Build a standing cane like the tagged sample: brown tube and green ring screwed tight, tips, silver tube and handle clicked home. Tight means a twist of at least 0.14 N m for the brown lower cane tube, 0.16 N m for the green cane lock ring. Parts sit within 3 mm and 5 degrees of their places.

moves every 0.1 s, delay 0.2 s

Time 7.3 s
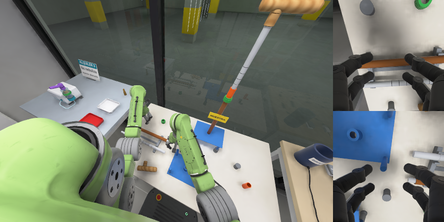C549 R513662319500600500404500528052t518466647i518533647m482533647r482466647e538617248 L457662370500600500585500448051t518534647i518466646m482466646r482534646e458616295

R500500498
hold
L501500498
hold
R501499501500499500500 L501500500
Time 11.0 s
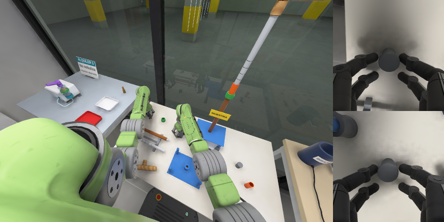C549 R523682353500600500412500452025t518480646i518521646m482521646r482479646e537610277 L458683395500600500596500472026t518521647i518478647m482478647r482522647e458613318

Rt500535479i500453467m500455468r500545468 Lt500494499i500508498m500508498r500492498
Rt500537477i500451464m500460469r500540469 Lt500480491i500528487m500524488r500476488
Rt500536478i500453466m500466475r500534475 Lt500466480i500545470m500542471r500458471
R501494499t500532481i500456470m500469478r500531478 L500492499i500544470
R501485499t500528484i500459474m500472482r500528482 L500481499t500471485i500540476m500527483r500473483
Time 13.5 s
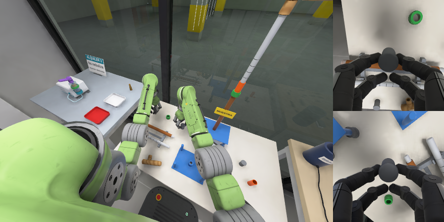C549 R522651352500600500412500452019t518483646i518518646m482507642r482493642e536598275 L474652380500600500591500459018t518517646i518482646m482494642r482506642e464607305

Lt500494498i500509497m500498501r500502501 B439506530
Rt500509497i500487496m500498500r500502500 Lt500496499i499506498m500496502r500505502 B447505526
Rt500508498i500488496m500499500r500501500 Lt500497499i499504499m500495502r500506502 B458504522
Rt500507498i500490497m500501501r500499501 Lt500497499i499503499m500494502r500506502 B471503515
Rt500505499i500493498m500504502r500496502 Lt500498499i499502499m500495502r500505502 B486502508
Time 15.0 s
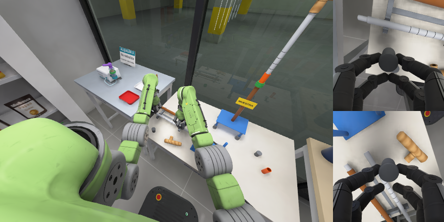C549 R523652353500600500412500452020t518482646i518519647m482511645r482488645e537599277 L475652382500600500591500459018t518517646i518482646m482493643r482507643e465607307

R504499497500501500500t500507498i500489497m500498500 L503499495500502500500t500497499i499505498m500495501r500505501
R514500493500502500500t500505498i500492497m500502501r500498501 L511500489500508500500i499504499m500495501r500505501
R527502490500504500500t500504499i500493498m500504501r500496501 L521501481500515500500t501497499i499503499m500496501r500504501
R541504487500507500500i500495498m500505501r500495501 L531502474500521500500i499503499
R549504485500508500500t500503500i500496499m500505502r500495502 L538503468500526500500t500495499i499507498m500501500r500499500
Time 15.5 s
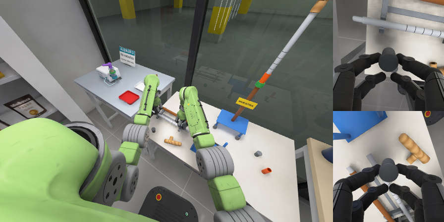C549 R530652350500600500410500456020t518482647i518518647m482510644r482490644e540600275 L481652377500600500584500446020t519518647i518481646m482487645r482513645e467608304

R552505483500509500500t500503499 L541504465500528500500t500494498i499510497m500505499r500495499
R552505483500509500500r500498501 L541504465500529500500i499510497
R553505483500509500500 L541504465500529500500t500495498i499508497m500502499r500499499
R553505484500509499500i500496499m500501500r500499500 L541504465500529500500t500496498i499506498m500498500r500502500
R553506484500509499500r500499500e511505495 L541505465499529500500t500497499i499505499m500496501r500504501e509501482
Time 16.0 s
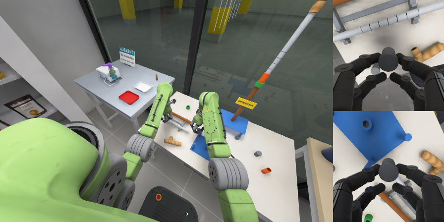C549 R554655344499600500405500469021t518482647i518519647m482514646r482486646e551605267 L499654362500600501552501414020t519517647i518482646m482491644r482509644e472613292

R553505483499509500500m500501500 L541505465499529499500t500497499i499504499m500496501r500504501
R553505483500509500500i500495498m500499500 L541505465499529499500t500496499i499506499m500499501r500501501
R551506483500509500500t500505499i500493498m500498499r500502499 L540505465499529500500t500495498i499508497m500502499r500498499
R548505485500508499500i500492498m500497499r500503499 L541504466500529500500t500493498i499510497m500504499r500496499
R542504487500507499500m500497499r500503499 L540504466500528499500t500494498i499508497m500503499r500497499
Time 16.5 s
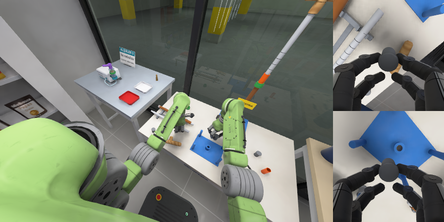C549 R581659336499600500401499485021t518482647i518519647m482514646r482485646e561609262 L520658344499600500502500400020t519518647i518481647m482487645r482513645e477615284

R531502490500505499500i500493498m500499500r500501500 L537504468499527499500t500495498i499507498m500501500r500499500
R519500494500503499500t500504498i500494498m500501500r500499500e508496499 L531503473499523500500t500496499i499506499m500498501r500502501e513507496
R508500497t500503499i500495499m500502501r500498501e503495500 L523502480499517500500t500497499i499505499m500497501r500503501e511507498
Ri500496499m500503501 L514501487500510499500i499504499m500496501r500504501e507504499
Rr500498501 Lt500498499i499503499e503500499
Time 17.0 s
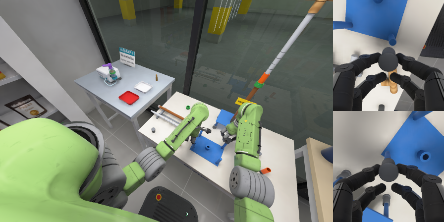C549 R595660332500600500400500493021t518482647i518519647m482513645r482487645e566608261 L539659329499600500458500409020t519518647i518481647m482488645r482512645e482618280

Rt500503499 L500500498i499503499m500497501r500503501
Rt500502499r500498500 Lt500497499i499504498m500499500r500501500
R499499499i500497498m500501500 Lt500494498i499508497m500503499r500497499
Ri500497499 Lt500491497i499513495m500508497r500491497
Rt500504499i499496499r500501500 Lt500489496i499515494m500511496r500489496
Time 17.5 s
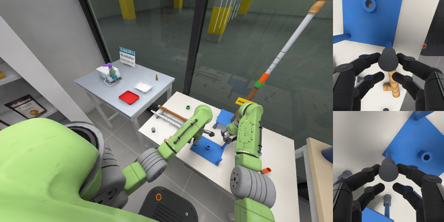C549 R595660332500600500400500493022t518481647i518519647m482515646r482484646e566607261 L539660328500600500457500410020t519518647i518481646m482487645r482513645e483618280

R498499499t500507498i499491497m500495498r500506498 Lt500490497i499515495m500508497r500492497
Rt500510497i499485495m500490497r500510497 L498499500500501500500t500493498i499511497m500501500r500499500
Rm500491497r500509497 Lt500495498i499508498m500497501r500503501
R499499500t500507498i499489496m500497499r500503499 L499499499500500500500t500496499i500506499m500495502r500505502
Rt500505498i499492497m500503501r500497501 Lt500497499i500505499m500495502r500505502
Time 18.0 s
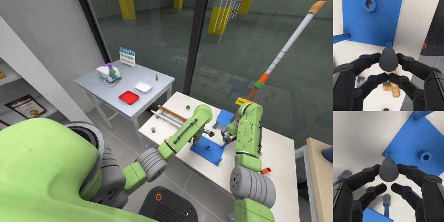C549 R595659332500600500400500493020t518483647i518518647m482508644r482492644e566607261 L539659329500600500456500410019t519517647i518482646m482492643r482507643e483618280

Rt500503499i499494498m500505502r500495502 L500500499t500498499i500504499m500495502r500505502
R500501499i499495499m500505502r500494502 L500502499i500503498m500496501r500504501
R500503498500500501500t500503499i499496499m500504501 L500504499501500501500t500498499i500503499r500503501
R500504498t500503499m500503501r500497501 L500505499502500502500
R500504498501501501500t500502499i499496499m500503501r500498501 L500505499t500495499i500507498m500502499r500498499
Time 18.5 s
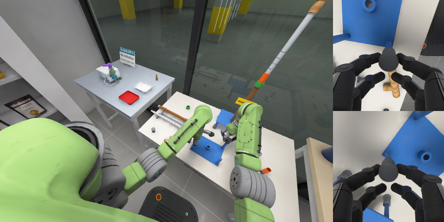C549 R595660332500600500400500493021t518482647i518519647m482512645r482487645e566608261 L539661328499600500456500410021t519518647i518481646m482486646r482514646e483618280

R500504499r500498501 L500505499501500501500t500492497i500512496m500507497r500493497
R500505499i499497499 L499505499t500491497i500513495m500509497r500491497
R499505499 L499505499501500500500t500492497i500512496m500505498r500495498
R499505499t500504499i499495498m500499499r500500499 L499505499t500494498i500510497m500501500r500499500
R499505499t500505499i499493498m500498499r500502499 L500506499t500495499i500508498m500497502r500503502
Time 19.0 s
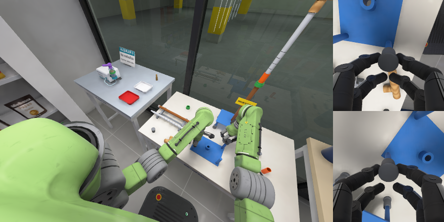C549 R595663331499600501400499494022t518481647i518519647m482515646r482485646e566609260 L540664328498600503456501410020t519518647i518482646m482493643r482507643e483620279

R499504500t500506498i499491497m500496498r500504498 L500506499t500496499i500506498m500495502r500505502
R499503499t500507497i499490496m500495498r500505498 Lt500497499i500505499m500495502r500505502
Rt500506498i499491497m500497499r500503499 L499502499i500504499m500495501r500505501
Ri499491497
Rt500508497i499489496m500497499r500503499 Li500504499
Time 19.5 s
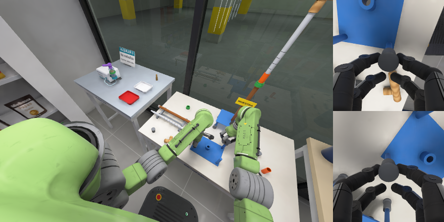C549 R595665332499600501400499493021t518482647i518518647m482510644r482489644e566611260 L540666328498600503456502410021t519518647i518481647m482487645r482513645e483621279

Rt500508498i499490497 Lm500500501r500500499
Rt500504499i500495499m500499500r500501500 Lt500499500i500502500m500501500r500499500
Rt500499500i500501500m500502500r500498500 Lt500501500i500499500m500501500
Ri500501500m500503501r500497501 L499500499m500499499r500501500
Rt500498500i500502500m500504501r500496501 Lt500502500i500498500m500498500r500502500
Rt500498500i500502500m500504501r500496501 Lt500502500i500498500m500497500r500504500
Rt500496500i500504500m500505500r500495500 Lt500504500i500496500m500495500r500505500
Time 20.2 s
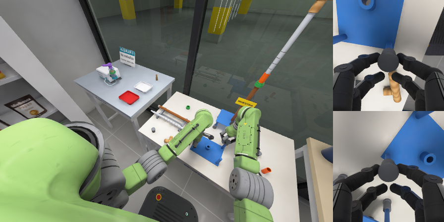C549 R595665332499600501400499493024t518480647i518520647m482511644r482489644e566610260 L540666328498600503456501410024t519520647i518479647m482486645r482514645e483621279

Rt500493499i500507499m500512501r500488501 Lt500507500i500493500m500490501r500510501
Rt500494500i500505500m500512502r500488502 Li500495500m500490501r500510501
Rt500497500m500510502r500490502
Rm500506501
Lm500498500
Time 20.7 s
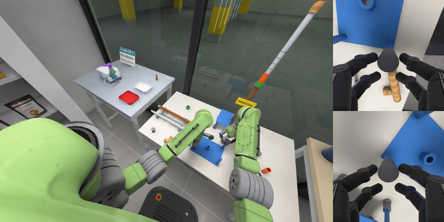C549 R595665332499600501400499493037t518473647i518526647m482522646r482477646e566611260 L540666328498600503456501410037t519527647i518473647m482476646r482524646e483621279

Rr500498500
hold
R499498500 L499499500
R499492500 L498493500499500499500
R499485500 L498485500
R499481500499499499500 L498481500498500498500
R499482500 L498482500
